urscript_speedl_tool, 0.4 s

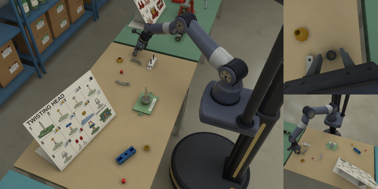R -45 1127 1474, -46 89 6, 15 1 99, 51. Base. Camera 1152, 0 73 69, 100 0 0

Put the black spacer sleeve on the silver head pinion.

speedl(in_tool([-0.009, 0.000, 0.016, 0.00, 0.00, 0.00]), a=5)
rq_move(138)
set_base([0.000, 0.000, 0.000])
